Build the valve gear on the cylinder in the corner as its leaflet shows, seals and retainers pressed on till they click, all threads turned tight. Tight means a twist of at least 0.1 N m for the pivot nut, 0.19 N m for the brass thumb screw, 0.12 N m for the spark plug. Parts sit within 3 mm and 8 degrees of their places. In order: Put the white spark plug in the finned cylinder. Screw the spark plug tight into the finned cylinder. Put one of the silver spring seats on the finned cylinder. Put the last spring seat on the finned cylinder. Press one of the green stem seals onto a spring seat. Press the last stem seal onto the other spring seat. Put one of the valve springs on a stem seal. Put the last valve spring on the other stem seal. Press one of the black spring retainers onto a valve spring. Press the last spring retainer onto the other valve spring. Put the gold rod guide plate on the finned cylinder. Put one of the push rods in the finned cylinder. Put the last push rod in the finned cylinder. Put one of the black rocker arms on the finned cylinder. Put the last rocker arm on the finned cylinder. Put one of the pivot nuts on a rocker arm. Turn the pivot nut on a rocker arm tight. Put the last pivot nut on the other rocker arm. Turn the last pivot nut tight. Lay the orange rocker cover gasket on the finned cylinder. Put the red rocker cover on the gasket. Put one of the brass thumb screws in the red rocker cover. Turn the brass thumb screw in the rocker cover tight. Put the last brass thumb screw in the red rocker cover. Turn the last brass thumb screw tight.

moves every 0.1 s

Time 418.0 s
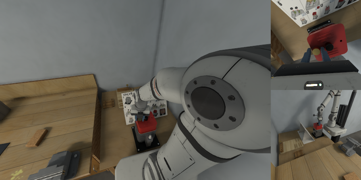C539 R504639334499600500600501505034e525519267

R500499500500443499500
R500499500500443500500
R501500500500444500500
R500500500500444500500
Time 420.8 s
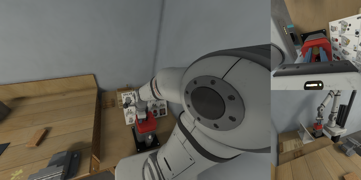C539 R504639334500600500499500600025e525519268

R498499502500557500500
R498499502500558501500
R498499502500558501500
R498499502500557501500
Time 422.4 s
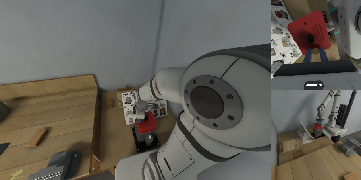C539 R504639334500600500485500401025e525519268

R500499502500557500500
R500499502500557500500
R500499501500557500500
R500499501500545500500
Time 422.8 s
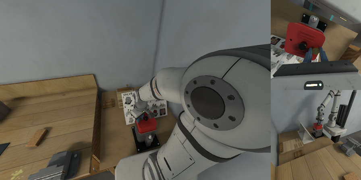C539 R504639334500600500418500442025e525519267

R500499501500523500500
hold
hold
R500499501500500500510
R500499501500500500509
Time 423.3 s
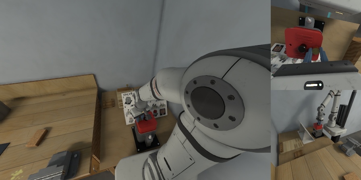C539 R504639334500600500412500452025e525519268

hold
hold
hold
hold
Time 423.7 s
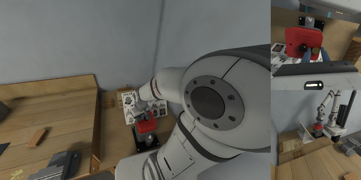C539 R504639334500600501412500452034e525519267

R500500500500496500500
R500500500500477500500
R500500500500456500500
R500499500500446500500
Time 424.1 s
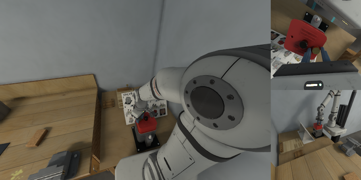C539 R504639334500600500440500420034e525519268

R500499500500444500500
R500500500500444500500
R500500500500444500500
R500500500500443500500
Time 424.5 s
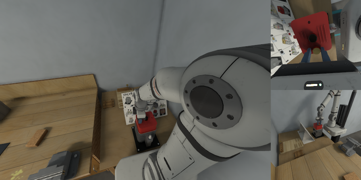C539 R504639334500600500517500402034e525519268

R500500500501443500500
R500500500501444500500
R500500500500444500500
R500500500500444500500
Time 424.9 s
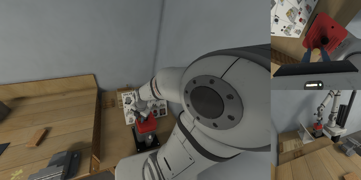C539 R504639334500600500584500446034e525519268

R500500500500443500500
R500499499500443500500
R500499500501444500500
R500500500501444500500
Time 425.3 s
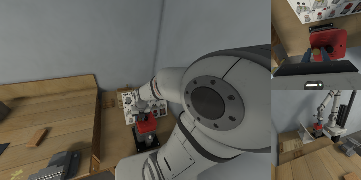C539 R504639334499600500597501525034e525519267

R501500500500444499500
R500500500500443499500
R500500500500443500500
R500500500500444500500
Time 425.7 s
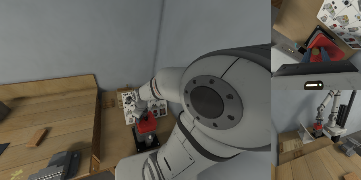C539 R504639334500600500547500588034e525519268

R500500500501444500500
R500500500501444500500
R500500500500444500500
R500500500500443500500
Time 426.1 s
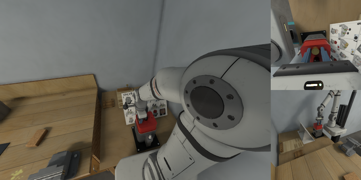C539 R504639334500600500468500595034e525519268

R500500500500443500500
R500499500501444500500
R500499500501448500500
R500500500500466500500
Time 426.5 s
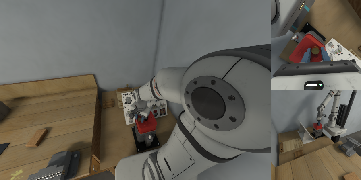C539 R504639334500600500411500546034e525519267

hold
R500500500500498500500
R500500500500500500466
hold
